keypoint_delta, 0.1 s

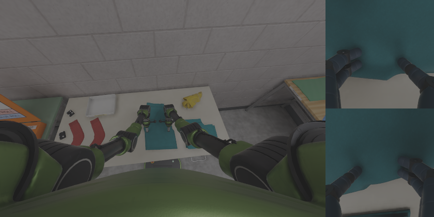R 52 1003 339, 0 100 0, -3 0 100, 60, tips 0 -39 145, 12 38 147, -12 38 146. L -140 1003 333, 0 100 0, 3 0 -100, 60, tips 0 39 146, 12 -38 146, -12 -38 147. Base. Head 0 62. Camera 1824, 0 88 47, 100 0 0

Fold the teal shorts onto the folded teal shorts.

R500501500500500509500500491t500505500i500495500m500495500 L500501500500499509500499491t500495500i500505500m500505500 B500500500
